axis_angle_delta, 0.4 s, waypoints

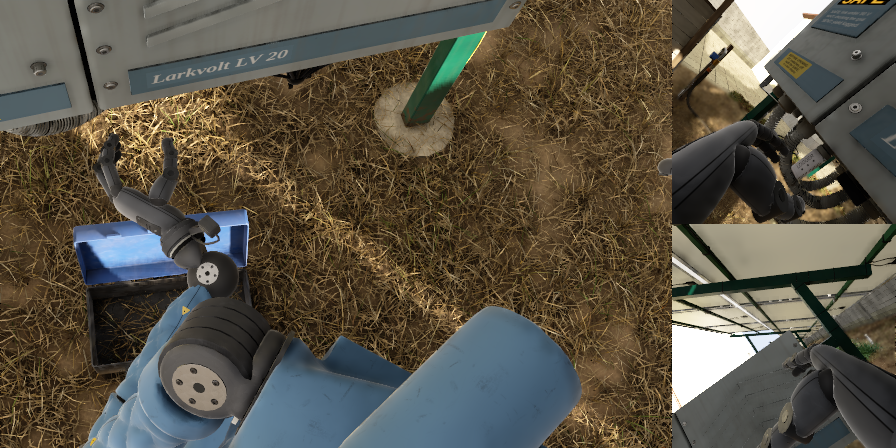R 451 -51 1472, -19 98 -11, 92 22 32, 96, tips 17 -13 122, 29 106 124, 6 107 125, -18 107 121. L 293 512 1032, 87 49 -5, 49 -87 3, 58, tips 17 -9 124, 27 -84 125, 6 -84 125, -16 -85 121. Camera -98 202 2145, 36 1 -93, 45 -88 17

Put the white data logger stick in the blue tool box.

right position: 0.0 0.0 0.0
left position: -1.9 1.5 1.3; rotation: 0.47 -0.30 0.83 6.8; thumb: 0.0 0.0 0.0; index: 0.0 0.0 0.0; middle: 0.0 0.0 0.0; ring: 0.0 0.0 0.0
